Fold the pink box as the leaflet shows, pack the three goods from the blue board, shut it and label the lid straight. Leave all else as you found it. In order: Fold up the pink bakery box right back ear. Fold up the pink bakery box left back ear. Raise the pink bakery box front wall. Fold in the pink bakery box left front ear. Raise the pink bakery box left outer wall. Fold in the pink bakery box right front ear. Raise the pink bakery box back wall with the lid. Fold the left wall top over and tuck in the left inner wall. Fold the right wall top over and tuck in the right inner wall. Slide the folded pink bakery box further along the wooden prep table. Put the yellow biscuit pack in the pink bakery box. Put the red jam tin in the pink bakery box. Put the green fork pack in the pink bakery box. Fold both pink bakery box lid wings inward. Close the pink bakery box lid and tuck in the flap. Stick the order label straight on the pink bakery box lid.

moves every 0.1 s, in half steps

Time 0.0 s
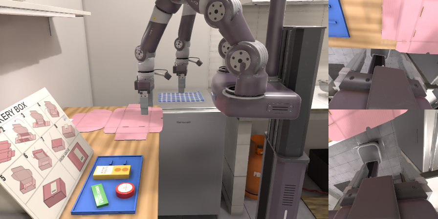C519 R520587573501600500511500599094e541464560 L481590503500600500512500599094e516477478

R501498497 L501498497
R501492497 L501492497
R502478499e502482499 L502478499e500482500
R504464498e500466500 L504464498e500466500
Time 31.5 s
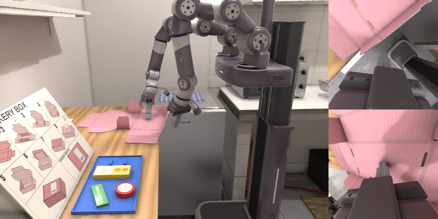C519 R475622560490589456496544590000e507506592 L509614518478593529580500560000e519491500

L503508478
hold
hold
hold
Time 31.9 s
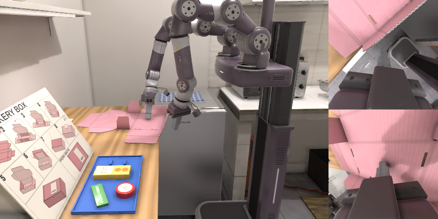C519 R475622560490589456496544590000e507506592 L509615515480594528581500558000e519492498

L480514487498508500500
L459524476498514498500
L445514478498514498500
L438494488496508498500
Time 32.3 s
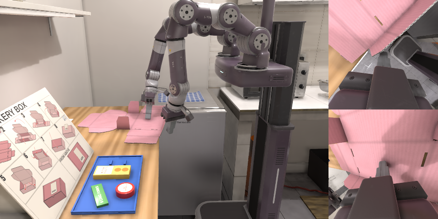C519 R475622560490589456496544590000e507506592 L502619512483594529586500552000e516495496

L442478508494504498500
L443470526494500498500
L450472540
L460476551498500500500
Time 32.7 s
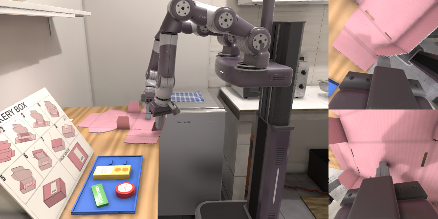C519 R475622560490589456496544590000e507506592 L490614516485595526586500550000e514491503

L476484561498500500500
L489490568
L509500568
L522506563
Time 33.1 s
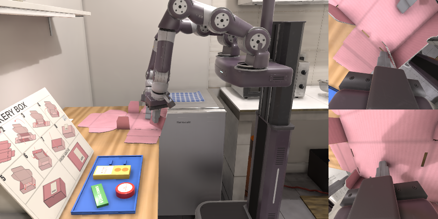C519 R475622560490589456496544590000e507506592 L487612529485596525586500550000e514490514

L528510549
L525510533
L517508517
hold
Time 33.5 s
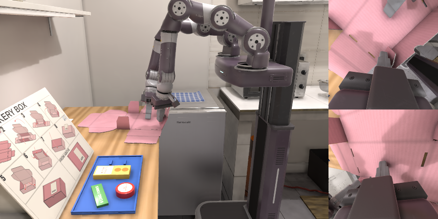C519 R475622560490589456496544590000e507507592 L492614536485596525586500550000e515491520

L504500502
L500498498
L481492479
L462488453
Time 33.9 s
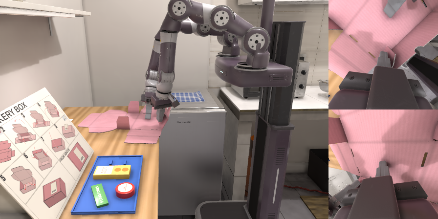C519 R475622560490589456496544590000e507507592 L490613535485596525586500550000e514491519

L459492424506496504500
L477500409514490509500
L517508417525484517500
L549516430531480523500
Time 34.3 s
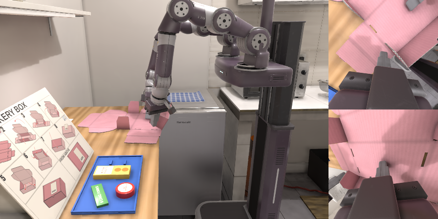C519 R475622560490589456496544590000e507506592 L487613518478592534583499556000e514493501

L562520446531478527500
L564518458529480525500
L551514470523484521500
L537510481515490515500
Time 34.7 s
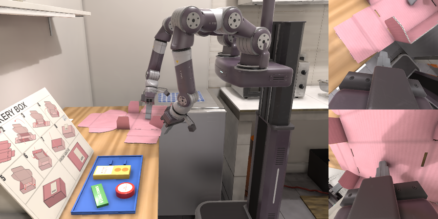C519 R475622560490589456496544590000e507506592 L498617509458578547575500567000e520503479

L520504493508494508500
hold
hold
hold
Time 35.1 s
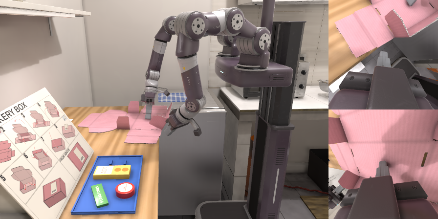C519 R475622560490589456496544590000e507506592 L501618508454574548573501569000e522506475

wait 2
L502500500
hold
L500500500
L500500500
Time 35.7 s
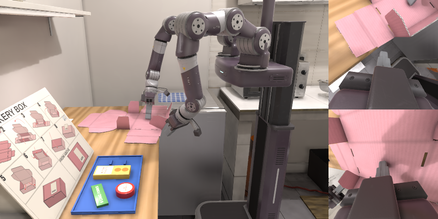C519 R475622560490589456496544590000e507506592 L501618507454574548573500569000e522506475

hold
hold
R512512500 L462486511498494496500
R512508500 L423474521494486492500
L405468527490482490500
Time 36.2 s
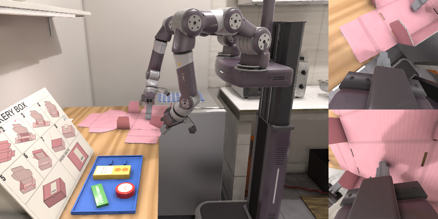C519 R476622560490589456496544590000e507506592 L493616509454577545570499572000e519502482

L409472527490482492500
L421490527494488494500
L431510525496492498500
L451528522
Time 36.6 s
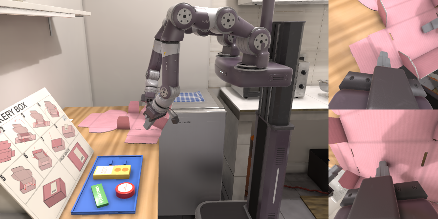C519 R476622560490589456496544590000e507506592 L476614514454581537563500578000e514499495

L469536517
L486534511
L496528504
L502518502
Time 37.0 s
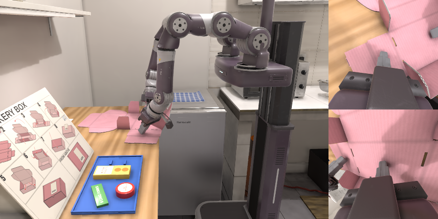C519 R476622560490589456496544590000e507506592 L471620517454581537562500578000e512506498

hold
hold
R510506500
R510504500
L506512500
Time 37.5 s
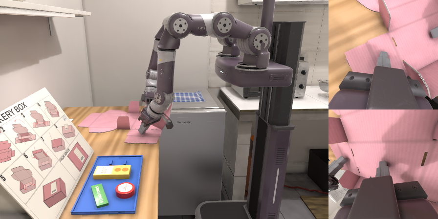C519 R476621560490589456496544590000e507506592 L471620517453581537562500578000e512506498

L510512500
R512506500 L516512501
R514506501 L522512499
L528512499
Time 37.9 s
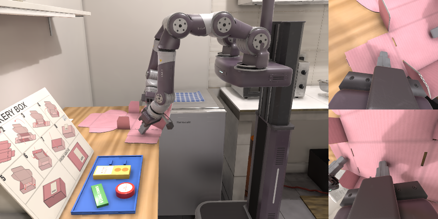C519 R476621560490589456496544590000e508506592 L471620517452580537562501578000e512506497

R514506501 L532512499
R512506498 L532512499
R512506498 L530512501
L526512501
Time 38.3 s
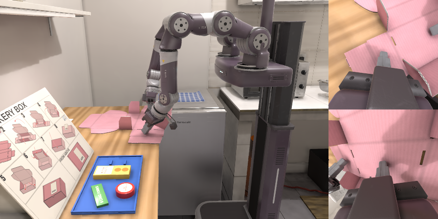C519 R477621560491589456496544590000e508505592 L475620516452580536562502579000e512506497

L524512501
L520512501
R506504498
hold
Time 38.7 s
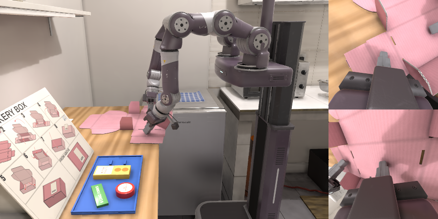C519 R478622560491589456496544590000e508505592 L476620516452580536562501579000e513505496

L514512503
L518508501
R506508498 L532484493502504496500
R504510498 L551464484504506498500
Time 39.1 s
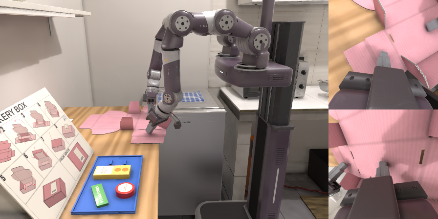C519 R478622560491589456496544590000e508505592 L479619516453580537562500578000e513504495

R504510496e500512498 L571470479504506504500e516476453
L593494481506508506500e516506439
L595510483508508506500e521526433
Re502510498 L589512485506508506500e527532431
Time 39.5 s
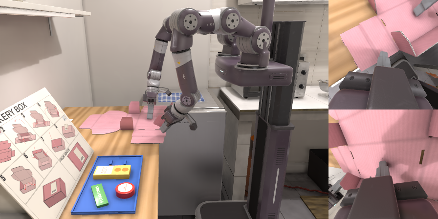C519 R478622560491589456496544590000e508506592 L498617511452576543566500575000e517503484

L572508489506506504500
L550504494504506504500
R504510498 L528502499
hold
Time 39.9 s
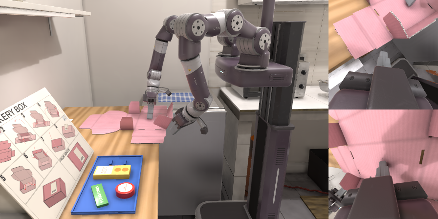C519 R478622560491590456496543590000e508506592 L507618510451574546569500572000e522508475

L502500500
hold
hold
hold
R504512498 L498528508506484506500
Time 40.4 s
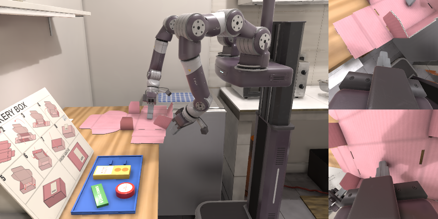C519 R478622560491589456496544590000e508506592 L506618510451574546568500573000e522508474

R504516498 L495554516510468512500
L489558520511462514500
L481546517507464514500
L473536517506468512500
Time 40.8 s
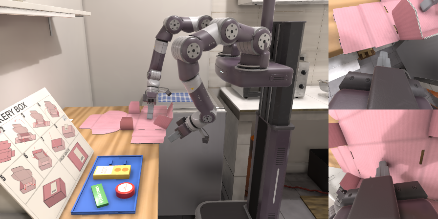C519 R478622560491589456496544590000e508506592 L503629513434566536548500588000e519526479

L469530515506472512500
L468520511504482508500
L474506507
L484476503
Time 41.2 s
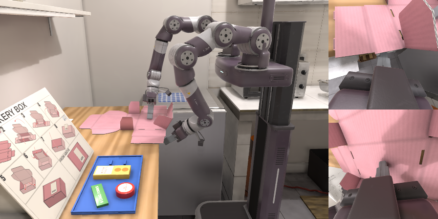C519 R478622560491589456496544590000e508506592 L497632515428562531539500592000e516533488

L494448500500498500500
L500434504
L500436512
L499442526
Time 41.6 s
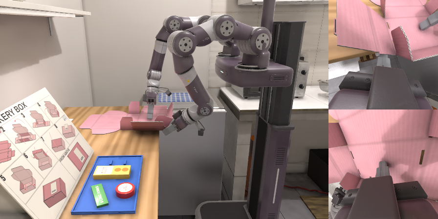C519 R478622560491589456496544590000e508506592 L498620517428562530538500592000e515522491

L501448538
L500460542
L503474538
L501486524
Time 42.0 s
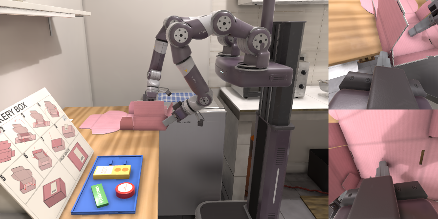C519 R478622560491589456496544590000e508506592 L498613524428562530538500593000e513514501

hold
hold
L502500496
L505508474
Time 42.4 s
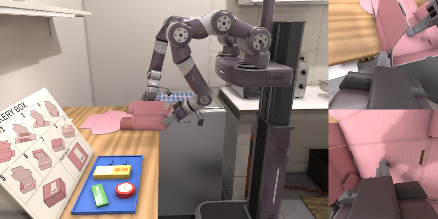C519 R478622560491589456496544590000e508506592 L498613524427562530538500593000e513514502

L514514450498498496500
L532502441493490482500
L548482450489482470500
L531460469491470466500
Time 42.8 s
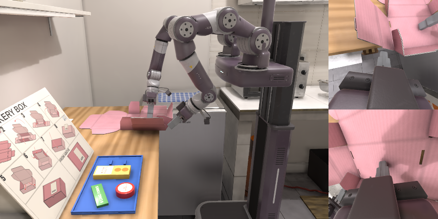C519 R478622560491589456496544590000e508506592 L505612513435573521530499595000e516509492

R504510502 L505446486493460468500
R501482522500502502500 L488438496493454470500
R496452548500504504500 L484440501493458472500
R497444576502508510500 L477454515489486474500
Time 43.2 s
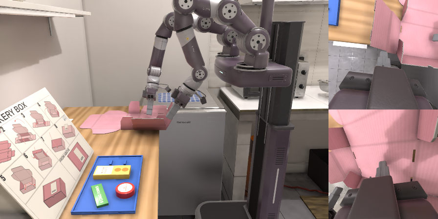C519 R476616566488589456497544590000e509502595 L502600512448586501502501600000e519485509

R506460596501512514500 L469472525485520475500
R510474606501512516500 L461484527483538475500
R514480607501510514500 L457486524485542475500
R528488603502508510500 L457488524485544475500
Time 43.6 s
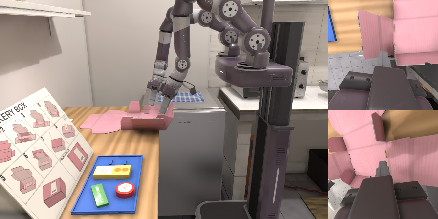C519 R478611588476587458500543590000e512494610 L494597517464593502529509595000e524475515

R546498596498506504500 L459488524485544475500
R565508586496502498500 L461488523487544473500
R577514575494498494500 L463488525489546474500
R582520553494496494500 L473494529491552480500
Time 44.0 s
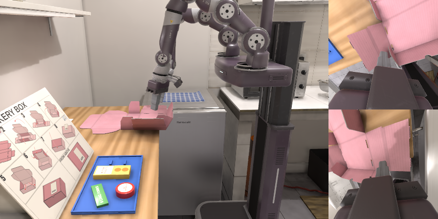C519 R491613605477586455501546589000e516494627 L485595522482598501560510579000e523474518

R583524533494498496500 L485502535492558488500
R580526515 L491506540494562490500
R572526503496500498500 L493508540494562490500
R558522498 L493508540494562490500
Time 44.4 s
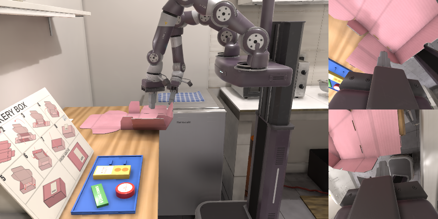C519 R506618608478585452501550587000e519499636 L483597531492600502589506545000e521478523

R544516498498500500500 L493508538494560492500
R526508499 L491512538496562490500
L493522538496560490500
R502498498 L495550530496542494500
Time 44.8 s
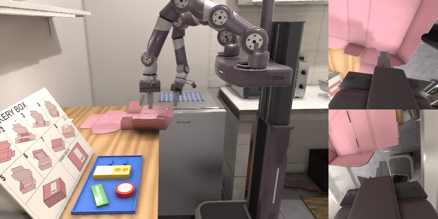C519 R511620608478585451501550587000e521502639 L481600539500600500600500504000e519483528

L499576520498524498500
L502584510
L502574504
L502560500
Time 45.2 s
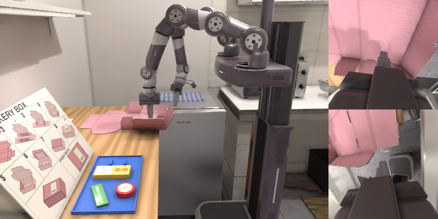C519 R510620608478585451501550587000e521502638 L480617541501600500600499497000e514497532

L502548498
L502538498
L502530498
L502518498
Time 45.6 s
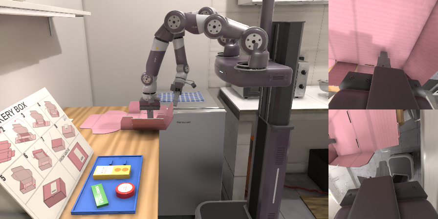C519 R511620608478585451501550587000e521502639 L481622541500600500600500498000e512503532

L502502498500500500510
L500500498500500500505
hold
hold
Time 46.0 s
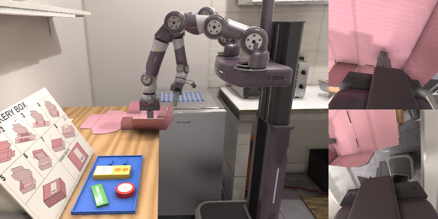C519 R511620608478585451501550587000e521502638 L480622541500600500600500498000e512503532

hold
R502498496
R502498490 L502500498
R501498468 L502504498
R498498448502498500500 L502508498
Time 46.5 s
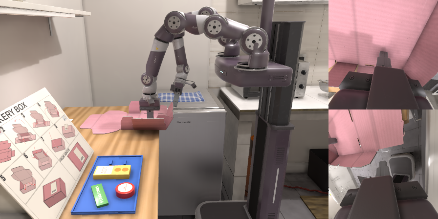C519 R511620604478585451501550587000e520502636 L480622541500600500600500498000e512503532

R486494449504498500500 L502510498
R471488463506498498500 L502512498
R457478480510498496500
R450472488514498497500
